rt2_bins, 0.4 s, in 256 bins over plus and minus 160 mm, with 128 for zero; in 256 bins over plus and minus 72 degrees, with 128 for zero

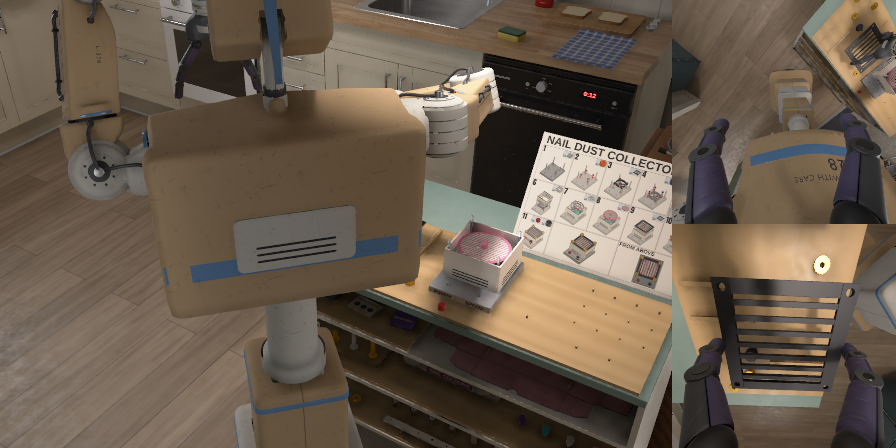R 375 -297 113, 1 0 -100, -69 72 -1, 126, tips 0 -76 145, 0 74 145. L 275 71 559, 0 0 -100, 0 -100 0, 126, tips 0 75 146, 0 -74 147. Base. Camera -1074 140 1148, 81 -17 -56, -22 -97 -2

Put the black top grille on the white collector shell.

0 91 61 154 128 128 128 13 128 128 128 128 128 128 128 128 128 128 128 128 0 128 128 128 128 128 128 128 128 128
